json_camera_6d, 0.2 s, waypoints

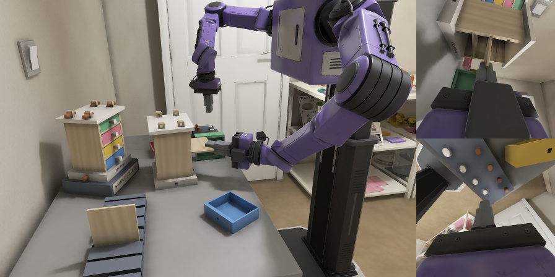R 5 -118 1161, 9 86 51, -94 -10 34, 0. L 7 23 867, -92 -12 36, -2 -93 -36, 4. Base. Camera 428, -3 -93 -36
{"right": {"position": [0.005, -0.118, 1.161], "rotation": [-0.341, 0.505, -0.793, -0.936, -0.103, 0.337], "gripper": 0.000}, "left": {"position": [0.007, 0.023, 0.867], "rotation": [-0.380, 0.343, -0.859, -0.025, -0.932, -0.361], "gripper": 0.004}, "base": [0.000, 0.000, 0.000]}

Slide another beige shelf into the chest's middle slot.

{"right": {"position": [0.004, -0.118, 1.161], "rotation": [-0.341, 0.505, -0.793, -0.936, -0.102, 0.337], "gripper": 0.000}, "left": {"position": [-0.037, 0.028, 0.858], "rotation": [-0.381, 0.344, -0.859, -0.027, -0.932, -0.361], "gripper": 0.000}, "base": [0.000, 0.000, 0.000]}
